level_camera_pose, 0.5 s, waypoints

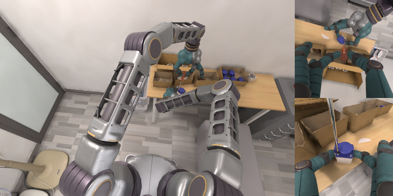R 294 1130 726, 56 50 66, 77 -3 -64, 57, tips 0 -45 223, 37 135 228, 0 41 224, -37 125 232. L 273 870 728, 2 100 -3, -99 2 -13, 19, tips 0 26 231, 37 -124 233, 0 -22 233, -37 -124 232. Camera 1166, 0 86 51, 100 0 0
R574783432556550566577497436057t500500500i500500500m500500500r500500500 L568717432502600497401502487019t500500500i500500500m500500500r500500500

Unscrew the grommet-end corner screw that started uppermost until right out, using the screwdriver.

R574783432556550566577497436043t500515495i500507495m500477492 L568717432499600497437502578004t500483494m500527489
